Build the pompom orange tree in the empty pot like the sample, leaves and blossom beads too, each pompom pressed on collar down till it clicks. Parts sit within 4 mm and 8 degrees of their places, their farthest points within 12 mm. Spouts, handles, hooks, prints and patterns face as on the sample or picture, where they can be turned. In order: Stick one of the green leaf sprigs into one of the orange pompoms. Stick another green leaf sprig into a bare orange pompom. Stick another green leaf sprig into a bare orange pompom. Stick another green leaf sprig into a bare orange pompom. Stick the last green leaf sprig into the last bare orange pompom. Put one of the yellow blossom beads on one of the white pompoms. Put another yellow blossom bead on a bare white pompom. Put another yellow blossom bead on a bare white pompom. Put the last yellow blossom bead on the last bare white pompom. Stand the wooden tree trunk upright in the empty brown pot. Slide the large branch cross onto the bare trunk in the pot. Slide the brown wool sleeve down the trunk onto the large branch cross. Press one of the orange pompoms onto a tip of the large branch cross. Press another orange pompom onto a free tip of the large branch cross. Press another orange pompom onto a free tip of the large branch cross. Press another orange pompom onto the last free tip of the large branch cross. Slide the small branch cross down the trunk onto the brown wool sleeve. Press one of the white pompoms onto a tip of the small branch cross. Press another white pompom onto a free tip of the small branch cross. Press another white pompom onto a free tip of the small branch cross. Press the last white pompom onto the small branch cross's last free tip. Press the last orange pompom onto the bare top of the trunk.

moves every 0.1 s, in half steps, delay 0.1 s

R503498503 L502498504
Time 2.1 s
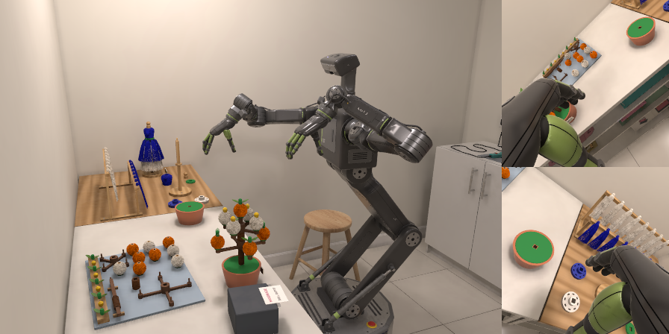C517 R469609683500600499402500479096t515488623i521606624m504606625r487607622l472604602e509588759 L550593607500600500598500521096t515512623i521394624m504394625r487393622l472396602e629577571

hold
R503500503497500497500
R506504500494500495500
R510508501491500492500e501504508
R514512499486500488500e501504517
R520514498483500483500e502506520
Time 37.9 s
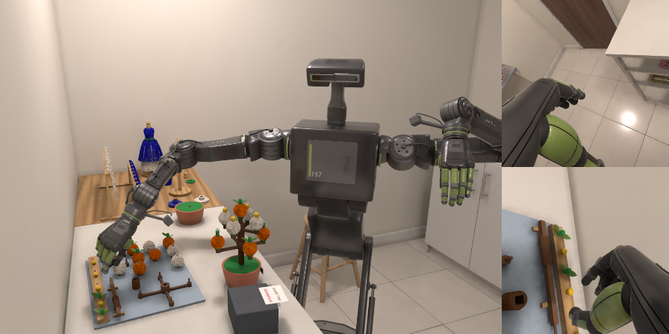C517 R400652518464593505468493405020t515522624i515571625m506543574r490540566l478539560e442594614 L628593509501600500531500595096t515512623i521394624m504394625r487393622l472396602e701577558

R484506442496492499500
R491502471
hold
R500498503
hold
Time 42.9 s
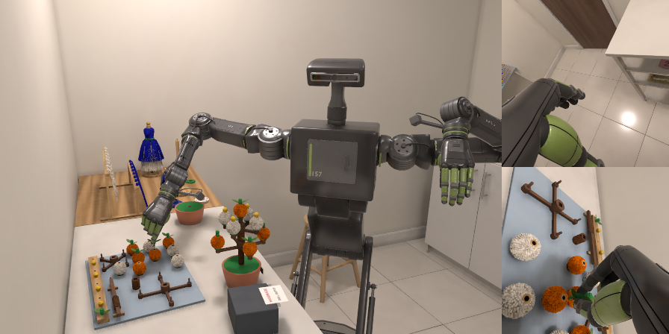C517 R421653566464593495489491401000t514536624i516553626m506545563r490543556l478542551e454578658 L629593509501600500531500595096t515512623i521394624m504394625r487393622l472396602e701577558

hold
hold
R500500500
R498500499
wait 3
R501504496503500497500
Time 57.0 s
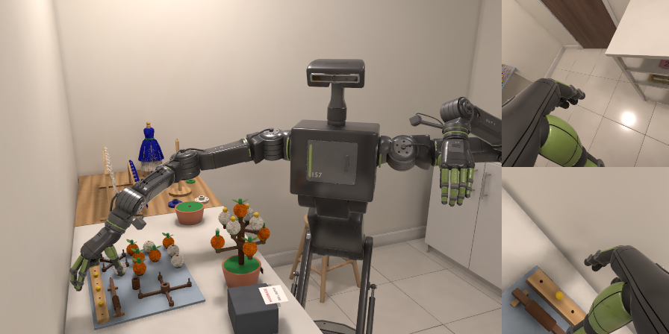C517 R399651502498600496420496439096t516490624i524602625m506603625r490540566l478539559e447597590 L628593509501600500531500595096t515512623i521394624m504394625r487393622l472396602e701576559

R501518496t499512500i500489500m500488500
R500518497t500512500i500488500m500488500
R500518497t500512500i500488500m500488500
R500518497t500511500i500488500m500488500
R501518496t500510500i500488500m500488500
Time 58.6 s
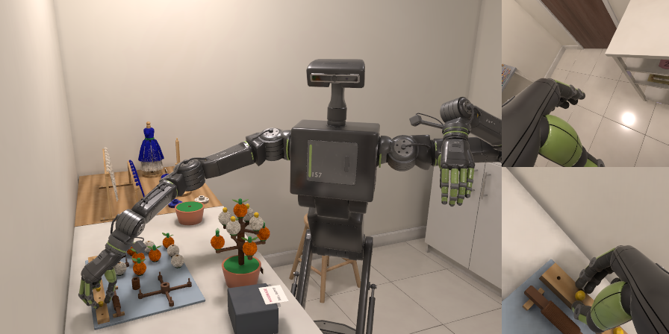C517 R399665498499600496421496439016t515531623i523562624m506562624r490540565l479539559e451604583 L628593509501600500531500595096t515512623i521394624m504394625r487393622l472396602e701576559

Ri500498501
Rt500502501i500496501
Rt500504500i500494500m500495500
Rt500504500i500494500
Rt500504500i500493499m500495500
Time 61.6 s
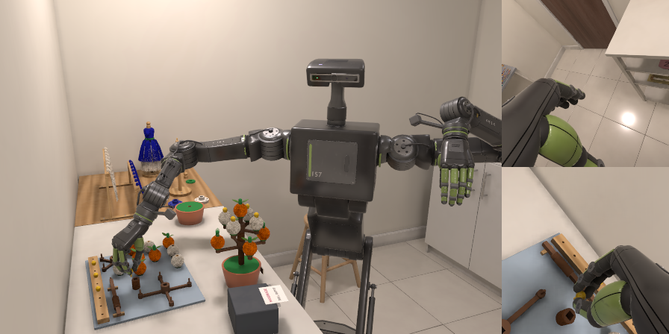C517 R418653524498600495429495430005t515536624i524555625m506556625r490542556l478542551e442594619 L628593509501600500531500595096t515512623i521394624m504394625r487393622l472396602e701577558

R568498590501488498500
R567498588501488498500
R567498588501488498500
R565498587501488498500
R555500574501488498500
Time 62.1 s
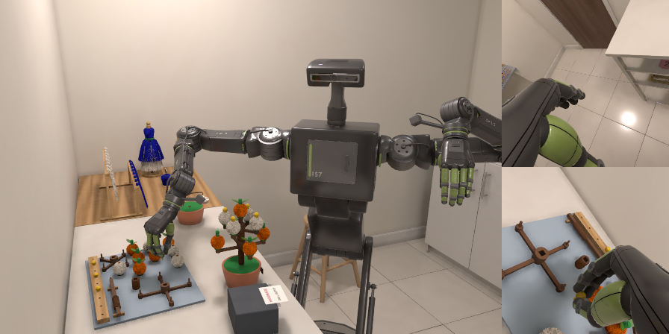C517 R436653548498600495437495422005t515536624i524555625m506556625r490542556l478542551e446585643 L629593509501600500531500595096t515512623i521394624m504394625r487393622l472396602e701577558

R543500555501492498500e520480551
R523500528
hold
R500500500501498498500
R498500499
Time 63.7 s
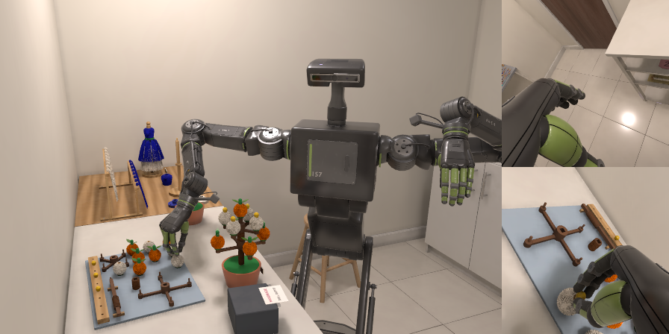C517 R442658555496600494441493420005t515536624i524555625m506555625r490542556l478542551e448583647 L629593509500600500531500595096t515512623i521394624m504394625r487393622l472396602e701576558

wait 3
R500502500t500505499i499497499m500498499
R500500500500500500500t500501500i500499500m500499500
Rt500498500i500502500m500502500
R498496499t500496500i500504500m500504500
R495476496t500489500i500512500m500512500r500499502l500499501
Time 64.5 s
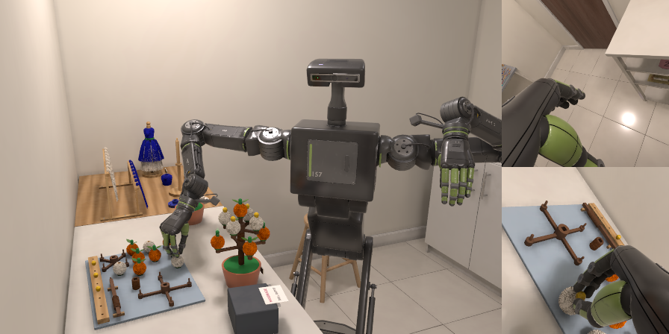C517 R442659555496600494441493420008t515534624i524556626m506557625r490542556l478542551e448583647 L629593509500600500531500595096t515512623i521394624m504394625r487393622l472396602e701577558

R487456491500502500500t500485500i500518500m500517500r500498506l501497503
R461460472500508500500t500490500i500513500m500512500r500499505l500499504
R431474452500512500500t500496500l500499503
R417486440498512499500r500500502l501499505
R416490439500512500500r500500502
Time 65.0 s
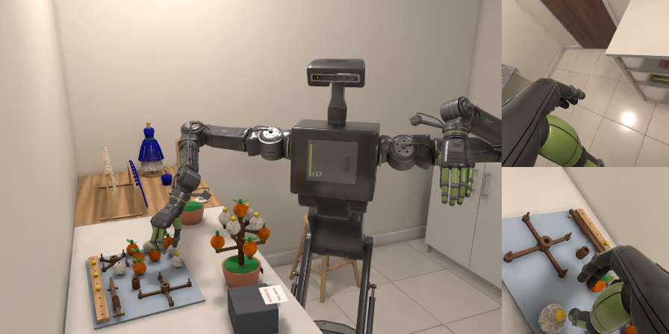C517 R434651549496600494437493423037t515521624i524572625m506573625r490541561l478540555e447584644 L629593509500600500531500595096t515512623i521394624m504394625r487393622l472396602e701576558

R417494440500514500500r500500502l501500504
R417496440500514500500r500500502l500500502
R417500443500514500500r500500502
R417504443500514500500r500500502
R417510443500514500500r500500502e496520418
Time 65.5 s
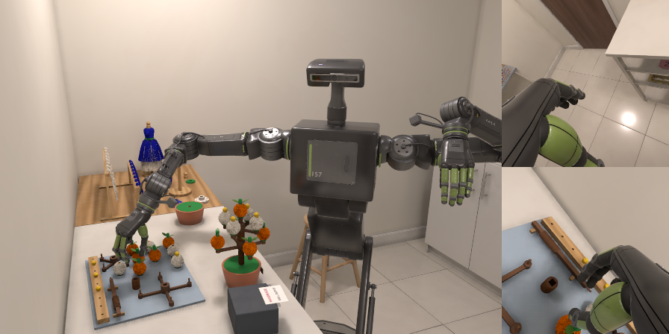C517 R409651531498600495427495432037t515521624i524573625m506573625r490540565l478539559e442593622 L628593509501600500531500595096t515512623i521394624m504394625r487393622l472396602e701577558

R420512442499512502500e500514413
R434508451499510502500e505516423
R450506466500508503500
R472504484500506503500
hold
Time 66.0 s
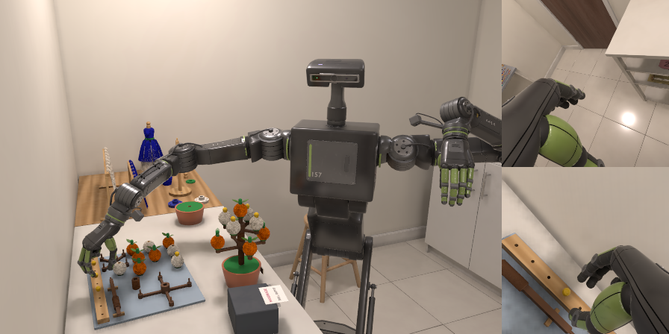C517 R392654519499600496421496439037t515521624i524573625m506573625r490540566l478539560e443596606 L628593509501600500531500595096t515512623i521394624m504394625r487393622l472396602e701576558

R500496503499500502500
hold
R502500501t500505500i500495500m500496500
R500514497
R502530494t500505500i500495500m500496500
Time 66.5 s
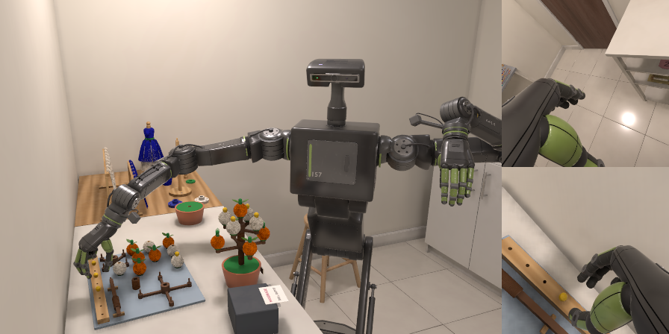C517 R391654519498600495421495439035t515522624i524572626m506572625r490540566l478539560e444597605 L628593509501600500531500595096t515512623i521394624m504394625r487393622l472396602e701576558

R504536493t500504500i500494500m500496500
R502534491t500504500i500495500m500496500
R501530496t500504500i500494500m500496500
R503524497t500504500i500494500m501496500
R503512500t500504500i500494500m501496500
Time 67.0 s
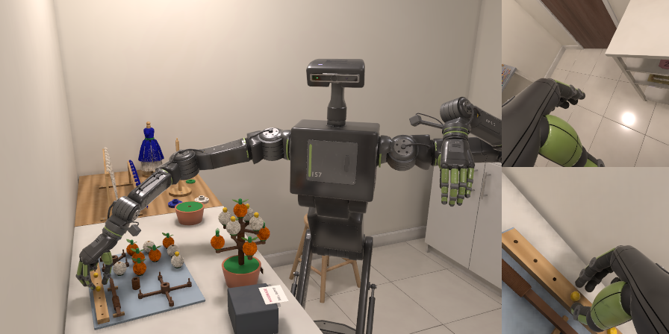C517 R391663517498600495421496439020t515529624i524563626m506565625r490540566l478539560e445600601 L628593509501600500531500595096t515512623i521394624m504394625r487393622l472396602e701576558

Rt500504500i500494500m500496500
Rt500504500i500494500m500495500
Rt500504500i500494500m500495500
Rt499500500i500499499m500495500
Rt500499500m500495500
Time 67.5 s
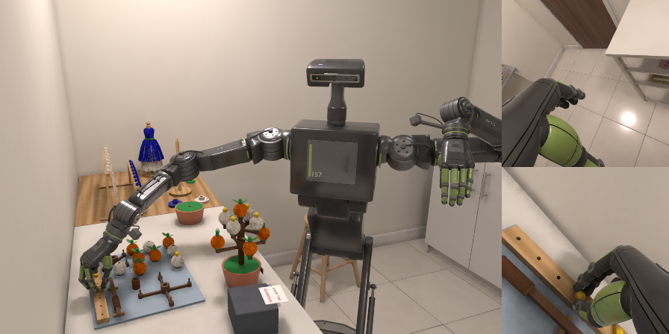C517 R391665516498600495421495439007t515534625i525555627m507558625r490540566l478539560e445601600 L628593509501600500531500595096t515512623i521394624m504394625r487393622l472396602e701576558

Rt500502499i499497499m499500500
Rt501508498i499494499m500500499r500500499l501500499
Rt501511497i499492498m500498498r500500497l501500497
hold
Rm500496499r500500497
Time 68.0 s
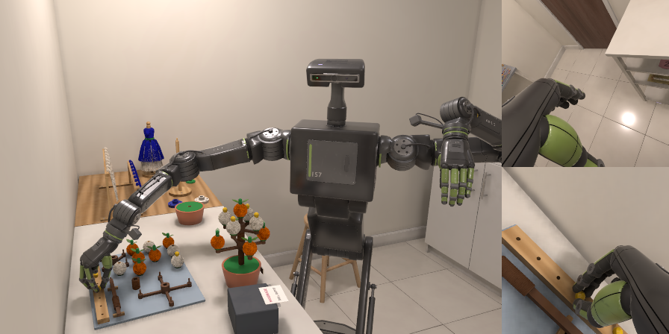C517 R391665516498600495421495439005t514535624i525554626m506557625r490540565l479539558e445601600 L628593509501600500531500595096t515512623i521394624m504394625r487393622l472396602e701576558

Rt502508498r500500497l501501497
Rm499496498
Rr500500497
Rt502509498r500501497l500500498
Rt502509497m500496498l500500498
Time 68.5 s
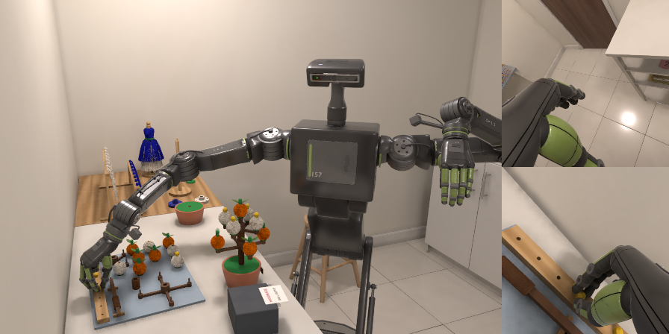C517 R391665516498600495421495439004t515536624i525553626m506556625r490540561l479540554e445601600 L628593509501600500531500595096t515512623i521394624m504394625r487393622l472396602e701576558

R500494503r500501497l500500498
R500492503t502509497i497494498l500501498
R502490501r500501498
R502486501
R500480503m500495498r499501499l500501499
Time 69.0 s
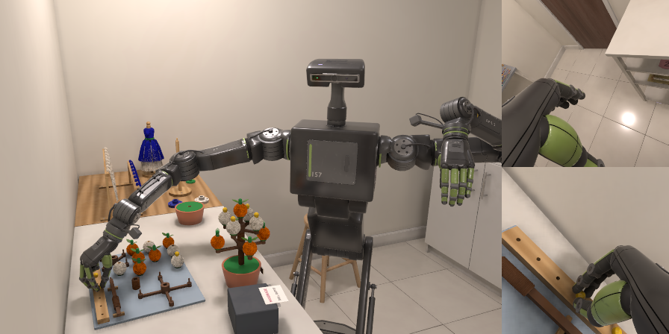C517 R391664516498600495421495439004t515536624i524553626m506556625r490541557l479541551e445601601 L628593509501600500531500595096t515512623i521394624m504394625r487393622l472396602e701576558

R500476503t502510497r499501499
R500474503l500501500
R503468500
R505466507500498500500i498493498r500501500
R506468521500496500500
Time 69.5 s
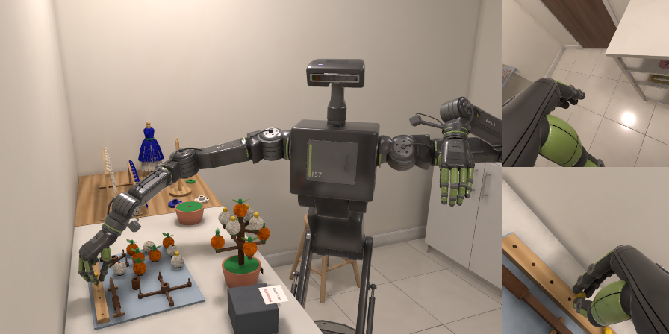C517 R391658517498600495421495439004t515536624i524553626m506556625r490542556l478542551e444599602 L628593509501600500531500595096t515512623i521394624m504394625r487393622l472396602e701576558

R510474543500494500500
R518484571500492500500
R523492590500492500500
R524494595500492500500
R524496583500492500500
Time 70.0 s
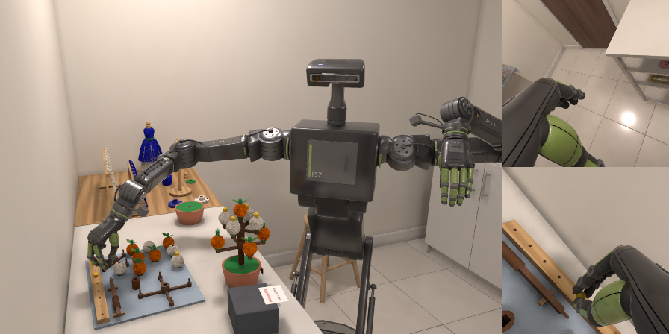C517 R395653530497600495424495435004t515536624i524553626m506556625r490543556l478542551e442594619 L628593509501600500531500595096t515512623i521394624m504394625r487393622l472396602e701576558

R519496564500494497500
R513496540500496497500
hold
hold
hold
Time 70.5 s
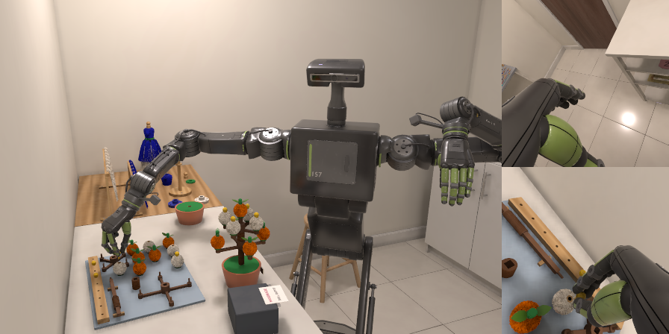C517 R399652545498600495427495431004t515536624i524553626m506556625r490543556l478542551e444589634 L628593509501600500531500595096t515512623i521394624m504394625r487393622l472396602e701576558

hold
hold
R500508497501500498500
R500516494501500496500
R501518496t501511497i498493497
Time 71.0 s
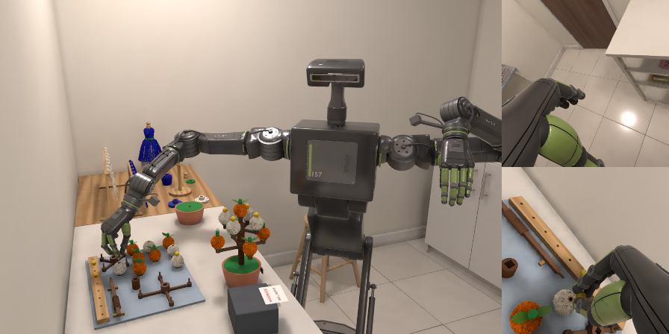C517 R398654544500600495427497432004t515536624i524553626m506556625r490543556l478542551e444590632 L628593509501600500531500595096t515512623i521394624m504394625r487393622l472396602e701576558

R501514498
R500512500
R500512500
R502514501
R502516501
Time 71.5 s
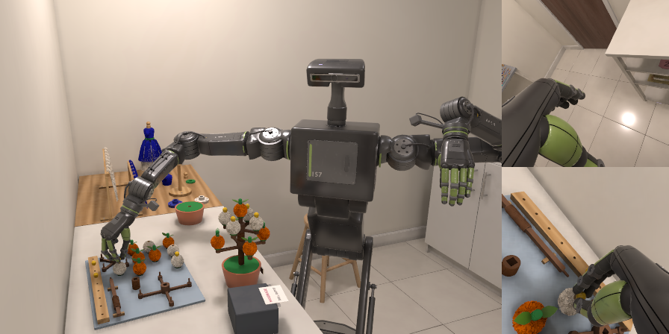C517 R398657544500600495427497431004t514536624i524553626m506556625r490543556l478542551e443590631 L629593509500600500531500595096t515512623i521394624m504394625r487393622l472396602e701576558

hold
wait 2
R500502500t501506498i499497499m500497499
R502500501t500499500i500499500m500499500
R502498501t500498500i500502500m500502500
R500496500499500502500t500496500i500505500m500504500
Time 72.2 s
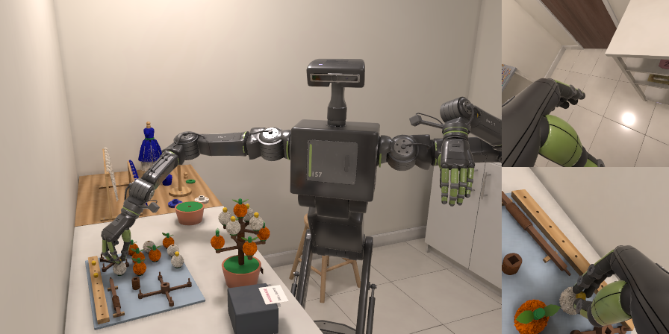C517 R399659544500600495427497431005t514535624i524553626m506556625r490543556l478542551e443591631 L629593509501600500531500595096t515512623i521394624m504394625r487393622l472396602e701576558

R500480500t500490500i501517501m500511500r500499502l500499501
R494462500t501484500i499518500m500518500r500500504l501498505
R477466491502512501500t501490500i499514499m500512500r500499505l500499503
R459484481502524501500i499506499m500505500r500497505l501499506
R451498474502528501500r500497504e493512449
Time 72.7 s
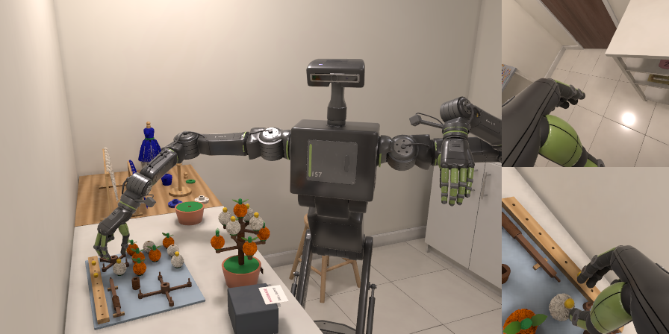C517 R395653543499600495423496436037t515521624i523572626m506573625r490542560l478540555e443590631 L629593509501600500531500595096t515512623i521394624m504394625r487393622l472396602e701576558

R448500474500528503500i501500500r500498503l501499504
R456500478500524503500r500500502
R469502487500518503500r500500502
R485498493
Rr500501501
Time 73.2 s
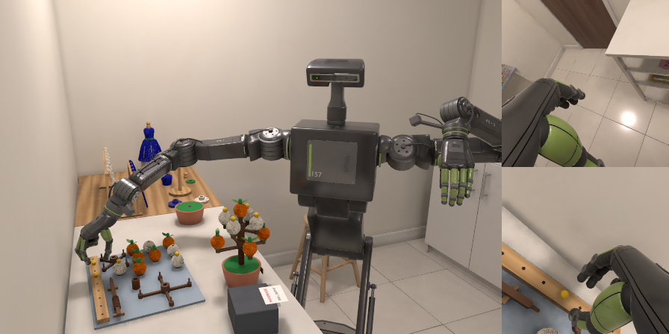C517 R384654537497600496412495453037t515521624i524572626m506572625r490540565l479539559e442594618 L628593509501600500531500595096t515512623i521394624m504394625r487393622l472396602e701577558

R502498501500500500500
R502498501
hold
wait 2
R500514497t500505500i500494500m500496500
R499530492
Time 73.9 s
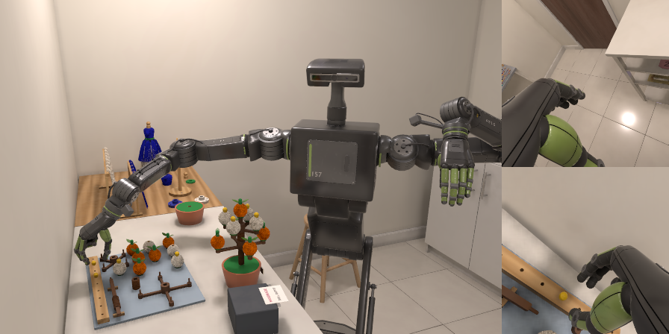C517 R383654537497600496412495453037t515521624i524572626m506572625r490540566l479539559e442594617 L628593509501600500531500595096t515512623i521394624m504394625r487393622l472396602e701577558

R501538490500502500500t500505500i500494500m500496500
R501536490t500504500i500494500m500496500
R501530493t500504500i500494500m500496500
R501524496t500504500i500494500m500496500
R501512498t500504500i500494500m500496500
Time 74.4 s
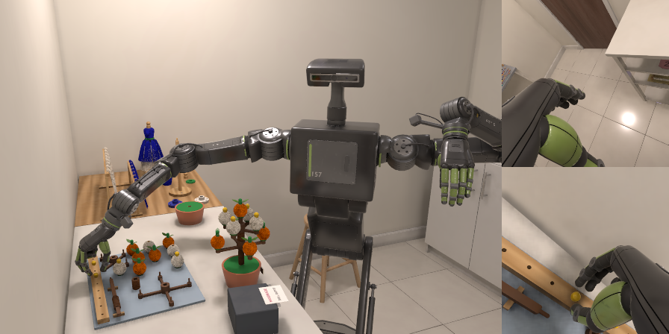C517 R383663535497600496411496454022t515528624i524563626m506566625r490540566l479539559e443598613 L628593509501600500531500595096t515512623i521394624m504394625r487393622l472396602e701577558

Rt500504500i500494500m500496500
Rt500505500i499493499m500496500
Rt500505500i499493499m500496500
Rt500505500m500496500
R502498501t500499500i500500499m500495500
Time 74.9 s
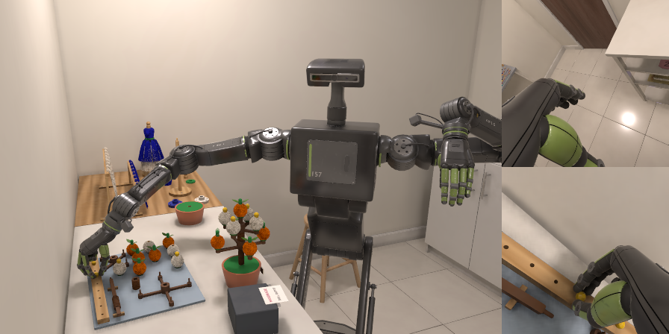C517 R383665534497600496411495454009t515533625i524554626m506560625r490540566l479539559e443598612 L628593509501600500531500595096t515512623i521394624m504394625r487393622l472396602e701577558

Ri500500499m500495500
Rt500502499i500499500m501500500
Rt501509498i499497500m500500499
Rt501512497i499495499m500498498r500500497l500500497
Rt501510498i499494498m499496498
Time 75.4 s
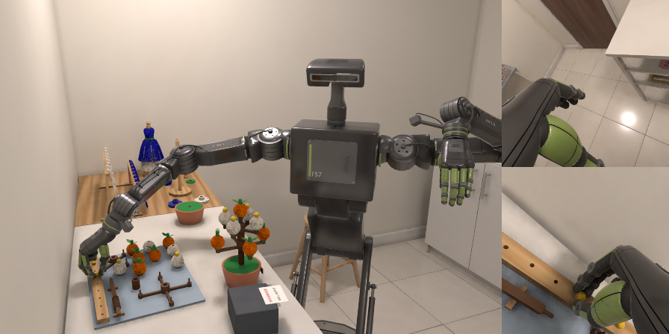C517 R383665534497600496411495454007t515534624i524554626m506557625r490540566l479539559e443598612 L628593509501600500531500595096t515512623i521394624m504394625r487393622l472396602e701577558

Rt501508498m500495498r500500497l501500497
Ri498494498r500500497l501501498
R500494500l501501498
R500492500
R502488501t501508498r500500497l500500498
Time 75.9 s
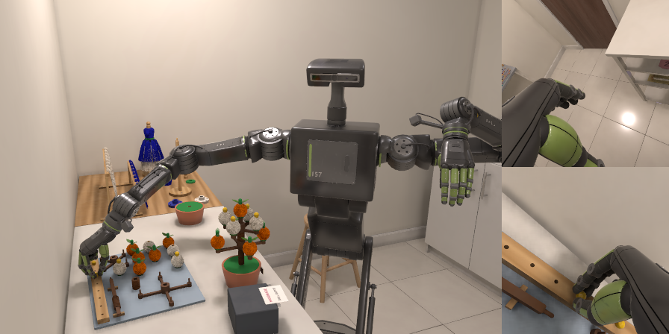C517 R383665534497600496411496454004t515536624i524553626m506557625r490540561l479540555e443598612 L628593509501600500531500595096t515512623i521394624m504394625r487393622l472396602e701577558

R502484501l500500498
R502478501t501509497r500501497l500500498
R502474501l500501498
R502470501r500501498
R502466501500498500500t501510497i498494497r500501499
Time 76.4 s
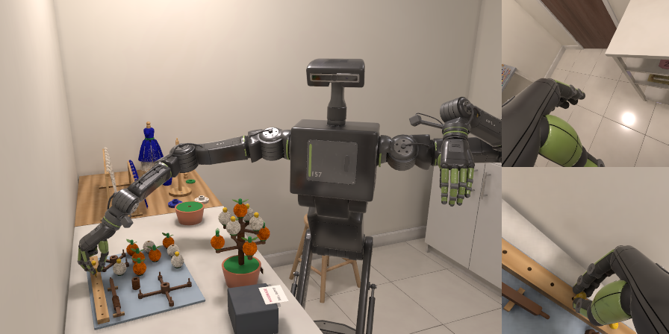C517 R383661535497600496411495454004t515536624i524553626m506557625r490541558l479541552e443597613 L628593509501600500531500595096t515512623i521394624m504394625r487393622l472396602e701577558

R508460506500490500500l500501499
R520454514500482500500r499501499
R539448528500474500500i499494498m499495498r499501499
R557448541498466499500
R568458550498464499500t502511497
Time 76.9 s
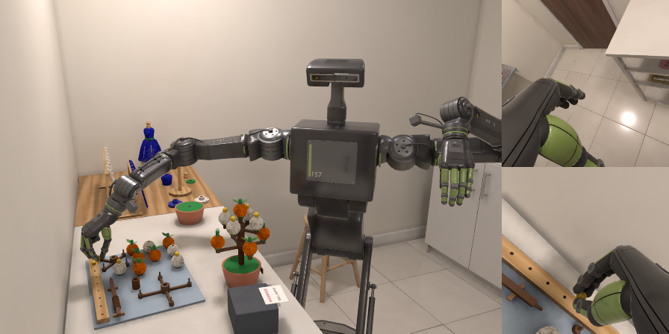C517 R387650537497600496417495444004t515536624i524553625m506557625r490542556l478542551e442593621 L628593509501600500531500595096t515512623i521394624m504394625r487393622l472396602e701577558

R571474553500464500500r500501500
R575488554500462500500
R578496556501462498500
R578500556501464498500e526476572
R578500556500464497500
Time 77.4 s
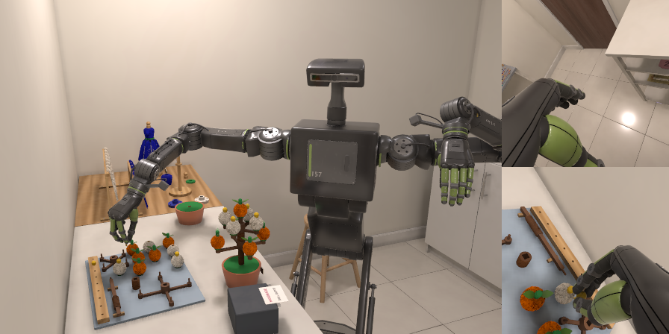C517 R406644551498600495441495419003t515537624i524552625m505557625r490543556l478542551e447584644 L628593509501600500531500595096t515512623i521394624m504394625r487393622l472396602e701577558

R577502555500462497500
R575510554501462498500
R572524551500464500500
R568536547500466500500
R554536538501470498500
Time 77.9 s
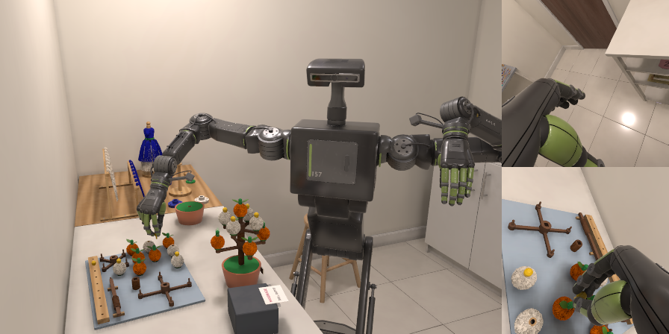C517 R426646566499600495472495404003t515537624i524552625m505557625r490543556l478542551e455578660 L629593509501600500531500595096t515512623i521394624m504394625r487393622l472396602e701577558

R539530528501478498500
R521516513500488500500
R507504504t501510497i498493497m500494497
R501500498
R500500497501500498500
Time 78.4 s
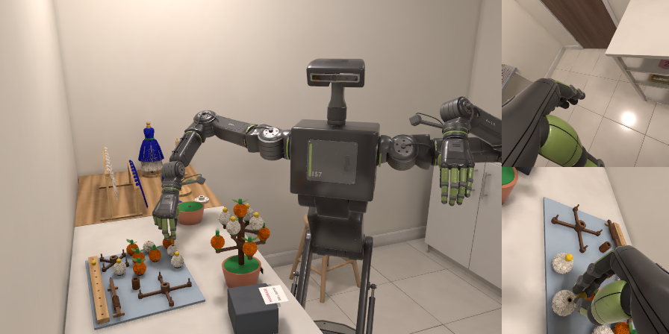C517 R435653572500600495488495401003t515537624i524552625m505557625r490543556l478542551e458577664 L629593509501600500531500595096t515512623i521394624m504394625r487393622l472396602e701577558

hold
hold
R500498500
hold
R503504500499500504500
R505512497499500510500
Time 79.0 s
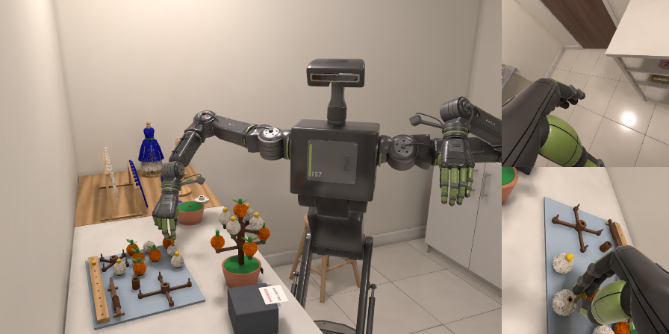C517 R435653572500600495488495401003t515536624i524551625m505557625r490543556l478542551e458577664 L629593509501600500531500595096t515512623i521394624m504394625r487393622l472396602e701577558

R507516498501500511500
R505514497
R501514498
R500514500
R500514500
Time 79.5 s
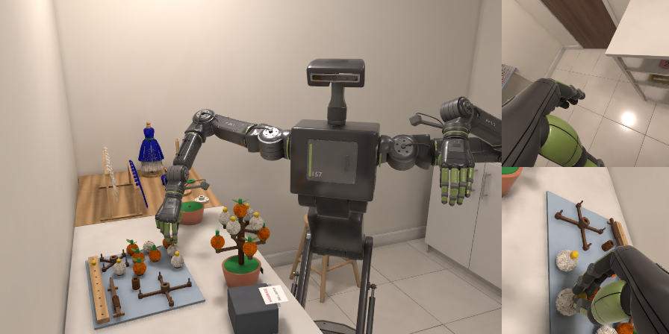C517 R436657572494600495488495401003t515536624i524551625m505557625r490543556l478542551e457576662 L629593509500600500531500595096t515512623i521394624m504394625r487393622l472396602e701577558

R500516500
R500514500
hold
Rm501495498
hold
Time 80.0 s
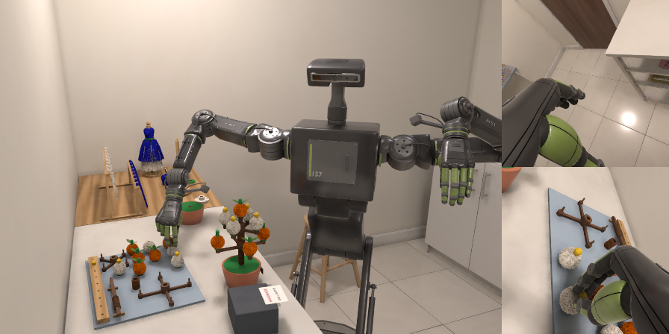C517 R436659572494600495488494401003t515536624i524551625m505557625r490543556l478542551e457576662 L629593509500600500531500595096t515512623i521394624m504394625r487393622l472396602e701577558

hold
R500500500t500505498i499497499m500498499
R500498500t501500500i499500500m499500500
Rt500498500i500502500m499502500
R500494500t500496500i500504500m499504500
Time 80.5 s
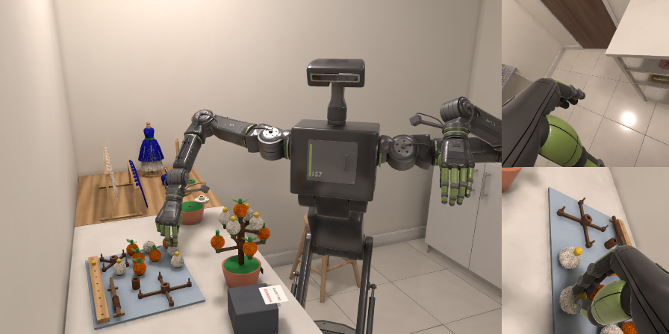C517 R436659572494600495488495401004t514536624i524552625m506558625r490543556l478542551e457576662 L629593509500600500531500595096t515512623i521394624m504394625r487393622l472396602e701577558

R498476499t500490500i501513500m500510500r500499502l500499501e508504512
R490460497499502502500t501485500i500516500m500516500r500500504l501497503
R468464491498514499500t501489500i500516500m501510500r500499504l500499504
R445478484500528497500t501495500r500497504l500499503
R430486477500534497500r500498504l501499506
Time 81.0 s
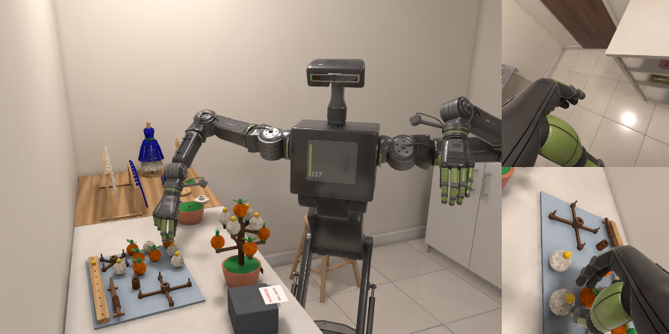C517 R431653571495600495481494402035t515521625i524570625m506573625r490542560l478540554e457577662 L629593509500600500531500595096t515512623i521394624m504394625r487393622l472396602e701576559

R426490476498534499500r500499504
R424492478498534499500r500501503
R426494479498534499500r500500502
R426494479498534499500r500500502
R426498479498534499500
